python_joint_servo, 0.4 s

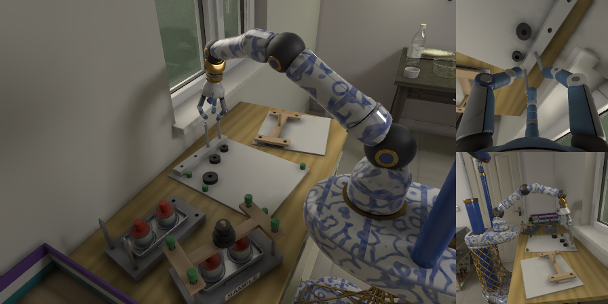R joints 2 51 -28 61 26 65 -21, 666 -169 198, 15 -2 -99, 98 -13 15, 38, tips 0 -27 147, 23 14 146, -24 14 146. Torso joints 592. Base. Camera 102 694 744, 41 -71 -58, -88 -47 -5
arm.servo_j([0.035, 0.889, -0.497, 1.069, 0.456, 1.131, -0.374])
arm.gripper.move(0.038)
arm.move_thumb(0.000, -0.027, 0.147)
arm.move_index(0.023, 0.014, 0.146)
arm.move_middle(-0.024, 0.014, 0.146)
torso.move(0.592)
base.move(0.000, 0.000, 0.000)

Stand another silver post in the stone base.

arm.servo_j([0.084, 1.034, -0.480, 0.799, 0.464, 1.236, -0.306])
arm.move_thumb(0.000, -0.028, 0.146)
arm.move_index(0.024, 0.014, 0.146)
